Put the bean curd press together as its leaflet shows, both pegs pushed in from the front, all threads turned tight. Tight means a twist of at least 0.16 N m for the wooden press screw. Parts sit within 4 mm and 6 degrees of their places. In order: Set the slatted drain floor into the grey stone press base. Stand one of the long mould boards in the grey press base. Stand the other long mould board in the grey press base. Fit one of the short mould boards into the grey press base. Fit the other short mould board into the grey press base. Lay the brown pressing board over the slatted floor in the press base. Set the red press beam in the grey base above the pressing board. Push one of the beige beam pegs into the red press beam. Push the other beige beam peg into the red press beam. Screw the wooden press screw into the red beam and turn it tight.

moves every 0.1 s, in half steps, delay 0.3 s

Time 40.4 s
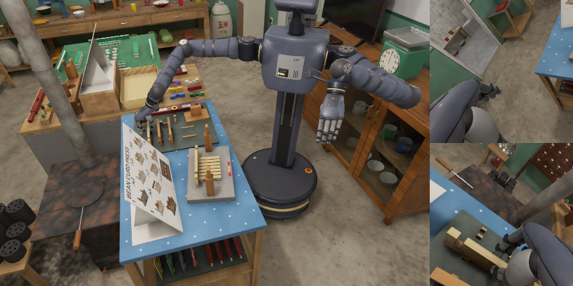C541 R399721532507600502403507479008t515532625i524555626m507556625r490541565l478539559e450648608 L588666449500600500537500593096t515512623i521394624m504394625r487393622l472396602e671651476

R506446494l500500498
R514436488r500500497l500500498
R527432470500498500500
R541434453500496500500r500501497l500501498
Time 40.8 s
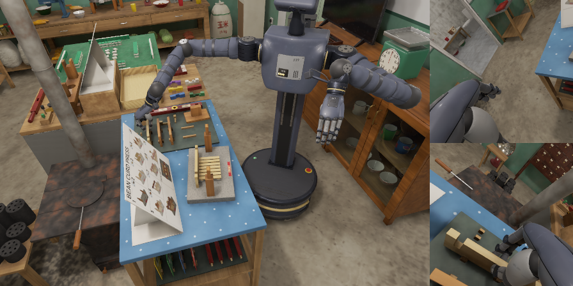C541 R398717532507600502403507479008t515532625i524555626m506555625r490541562l479540556e450647609 L588666449500600500537500593096t515512623i521394624m504394625r487393622l472396602e671651476

R552436440500496500500
R557438437502496499500e496482459
R559438436502496499500r499501498l500501498e496480454
R562440437500496500500e497478447
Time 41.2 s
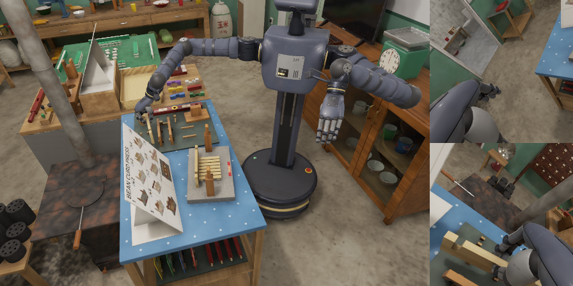C541 R406701524506600501403506477007t514532624i524554626m506556625r490541558l479541553e450645606 L588666449500600500537500593096t515512623i521394624m504394625r487393622l472396602e671651476

R565444440
R571446441
R576450447499502498500
R580454450499504498500
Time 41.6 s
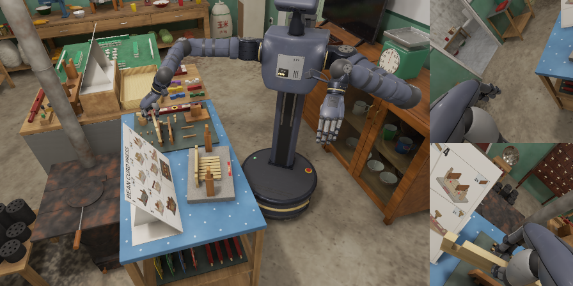C541 R417689512506600502404506474007t514532624i524554626m506556625r490542556l478542551e449641598 L588666449500600500537500593096t515512623i521394624m504394625r487393622l472396602e671651476

R584458454502506499500t503513497m500495498r500501500
R588462457502506499500e511474437
R592464459500508500500e516470437
R595468465500510500500t503513496i497491496e519472435
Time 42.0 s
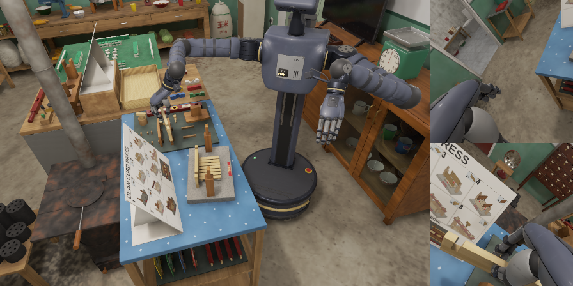C541 R433678499507600501403507476007t514532624i524554626m506556625r490542556l478542551e449637586 L588666449500600500537500593096t515512623i521394624m504394625r487393622l472396602e671651476

R596474466500512500500e523476433
R597480466502512499500e529468432
R596490464502510499500e538454432
R595502462500510500500e546444434
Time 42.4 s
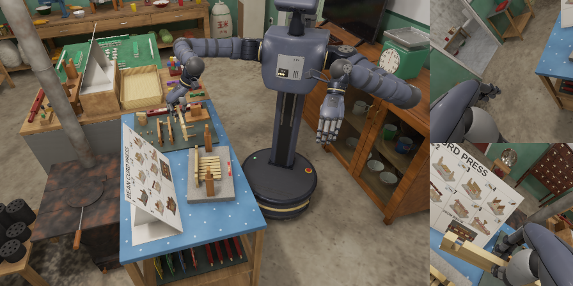C541 R456670490507600501402507483007t515532625i524554626m506556626r490543556l478542551e454630568 L588666449500600500537500593096t515512623i521394624m504394625r487393622l472396602e671650476

R590524460499510498500e547458436
R579544462499508498500e543490433
R561566462e533520439
R543584466500502500500e526536447
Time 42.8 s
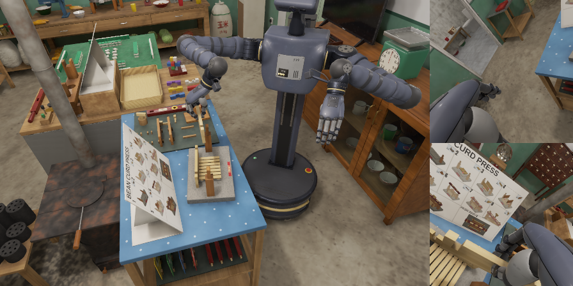C541 R478669481506600501401506491007t515532625i524554626m506556625r490543556l478542551e464620553 L588666449500600500537500593096t515512623i521394624m504394625r487393622l472396602e671651476

R530594468e523542454
R525596471e521546459
R521592475e519546464
R519582481e517542473
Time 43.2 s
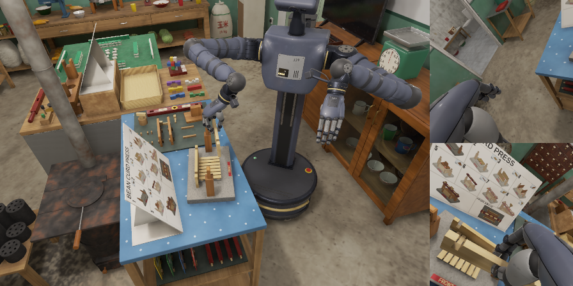C541 R489683474507600500400507495007t515532625i524554626m506556625r490543556l478542551e469624543 L588666449500600500537500593096t515512623i521394624m504394625r487393622l472396602e671651476

R510562490e511532483
R504540495e506524490
R502518499e501512497
Re500500500
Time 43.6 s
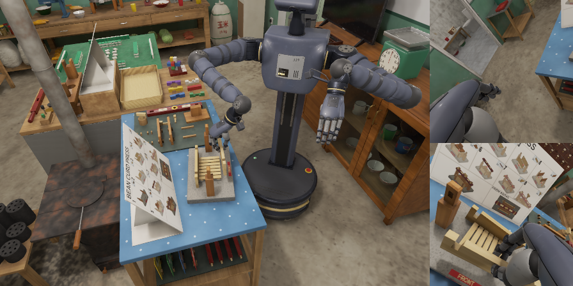C541 R494703468507600501400507495007t515532625i524554626m506556625r490543556l478542551e473634535 L588666449500600500537500593096t515512623i521394624m504394625r487393622l472396602e671651476

hold
hold
R497506499500506500500
R495512498499510503500
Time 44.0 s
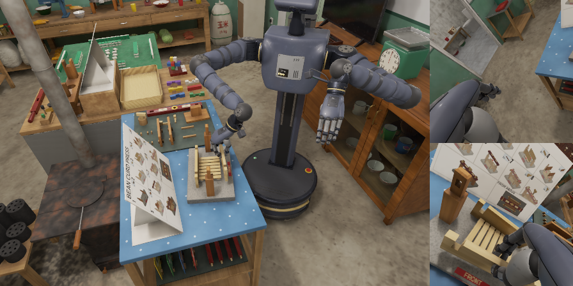C541 R495708468507600500400507495007t515532625i524554626m506556625r490543556l478542551e474637534 L588666449500600500537500593096t515512623i521394624m504394625r487393622l472396602e671651476

R496520500499508503500
R496526500501506502500
R496522500
R496516502
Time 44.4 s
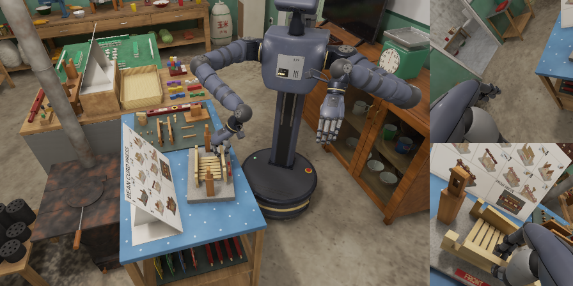C541 R494710467506600500400506499007t515532625i524554626m506556625r490543556l478542551e475639533 L588666449500600500537500593096t515512623i521394624m504394625r487393622l472396602e671651476

R498510501
R500508500
R500504500
hold
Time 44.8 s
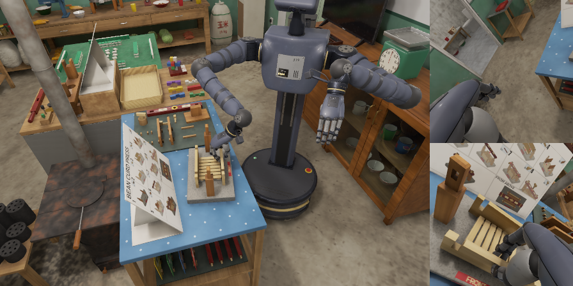C541 R493715467505600500400505501007t515532625i524554626m506556625r490543556l478542551e475641532 L588666449500600500537500593096t515512623i521394624m504394625r487393622l472396602e671651476

hold
R500502500t502506498i499495498m500498499
Rt499500500i500499500m500499500
Rt500499500i500502500m500502500
Rt500498500i500503500m500503500
R500500500t501497500i500504500m500505500
R500494500t501493500i500511500m500509500r500499502l500499501
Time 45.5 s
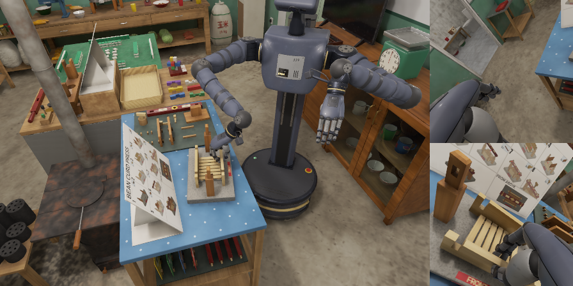C541 R493716467505600500400505501009t514531625i524554626m506556626r490543556l478542551e476642532 L588666449500600500537500593096t515512623i521394624m504394625r487393622l472396602e671651476

R500480500t500490500i500515500m500513500r500497503l501497503
R497462504t500494500r500498506l500499504
R485442510498498501500l500499503e484462520
R468434520498496501500t500501500r500500503l500501504
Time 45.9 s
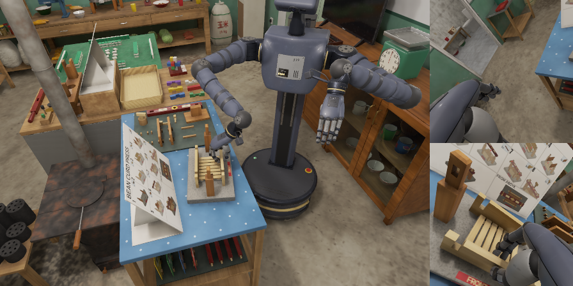C541 R493715467505600500400505501021t515526625i524562626m506563625r490542557l478541551e475641532 L588666449500600500537500593096t515512623i521394624m504394625r487393622l472396602e671651476

R440456537501494502500r500500502l501499504
R419486553501492502500r500500502l501499504
R412500559501492502500r500500502e442494582
R412502561501492502500r500500502e449494582
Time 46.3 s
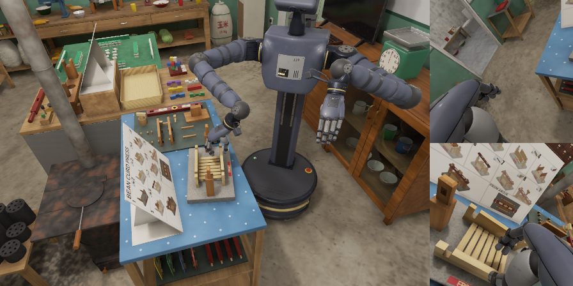C541 R488703470505600499400505499035t515522625i524572626m506571626r490540562l478540556e469634540 L588666449500600500537500593096t515512623i521394624m504394625r487393622l472396602e671650476

R417504565r500500502e454498587
R423504571501500502500
R426506577501504502500
R429508579499506503500
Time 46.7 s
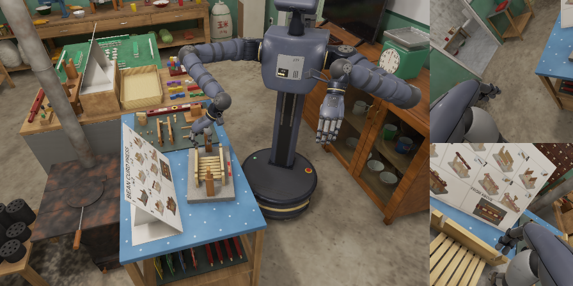C541 R471703482503600500400503493034t515522625i524572626m506571626r490540564l479539559e460633553 L588666449500600500537500593096t515512623i521394624m504394625r487393622l472396602e671651476

R433508582499506503500
R436508583501504502500e482512594
R436508584502500504500e489514597
R436508584502494504500e495520605
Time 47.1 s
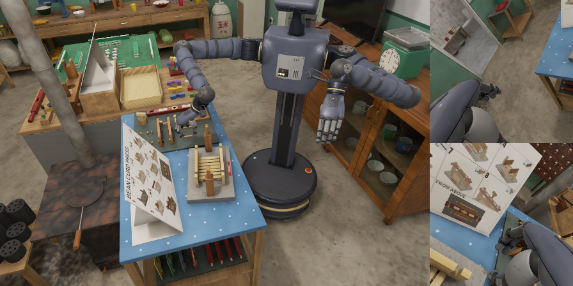C541 R455704498502600499400502495034t515522625i524572626m506571626r490540566l479539559e452635574 L588666449500600500537500593096t515512623i521394624m504394625r487393622l472396602e671651476

R437510586499488503500e504528616
R439510585499484503500
R444516582501482502500
R452522571501482502500
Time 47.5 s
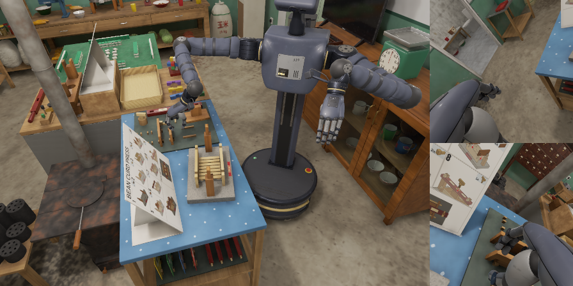C541 R440706517500600500400500495034t515522625i524572626m506571626r490540566l479539559e449639596 L588666449500600500537500593096t515512623i521394624m504394625r487393622l472396602e671651476

R470526546499488503500
R486528521499494503500
R496518505
R498506501
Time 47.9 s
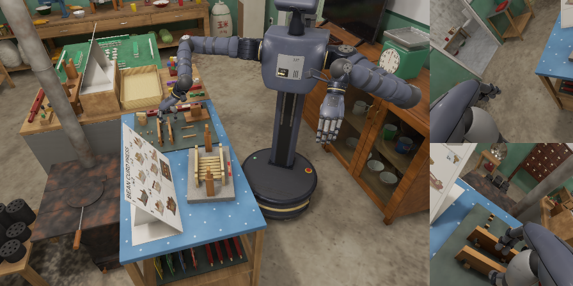C541 R428710535499600500402499481034t515522625i524572626m506571626r490540566l479539559e453647620 L588666449500600500537500593096t515512623i521394624m504394625r487393622l472396602e671650476

hold
hold
hold
R502508499t500506500i500495500m500495500
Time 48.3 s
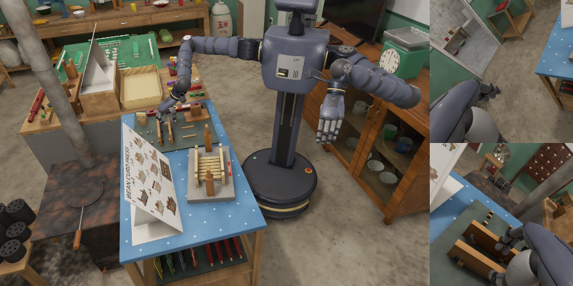C541 R426713537498600500402498479034t515522625i524572626m506571626r490540566l479539559e454648623 L588666449500600500537500593096t515512623i521394624m504394625r487393622l472396602e671650476

R502518499i500494500
R502524499t500506500i500494500m500494500
R500526500t500506500i500493500m500494500
R500524500t500505500i500494500m500494500
